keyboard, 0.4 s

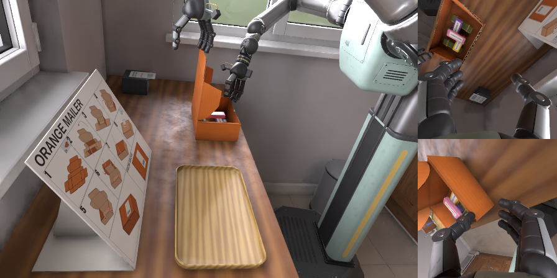R 146 466 1141, -27 83 -48, 47 55 69, 43, tips 0 -32 145, 23 28 147, 0 28 147, -23 28 146. L -33 224 936, -11 99 0, -79 -9 -60, 92, tips 0 55 146, 23 -53 147, 0 -54 146, -23 -54 147. Base. Camera 1336, 6 52 85, 99 -12 0

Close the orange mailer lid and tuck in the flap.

R> r1 x15 thumb 0 1 0 L> d18 w2 j3 x1
